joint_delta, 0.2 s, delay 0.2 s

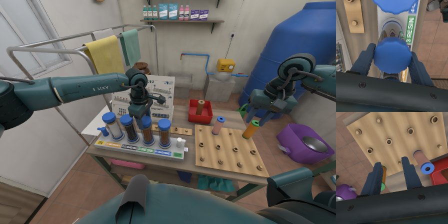R joints 106 92 -97 119 -85 99 -118, 330 -418 244, 0 1 -100, 57 82 0, 34. L joints 94 13 -98 83 -85 83 -54, 478 7 186, 0 0 -100, -83 55 0, 57. Torso joints 469. Base. Head -13 42. Camera 110 -18 564, 72 -17 -67, -22 -98 0

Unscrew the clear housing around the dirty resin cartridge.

R500499500498500500499500 L507495491497508494999490 B500500500
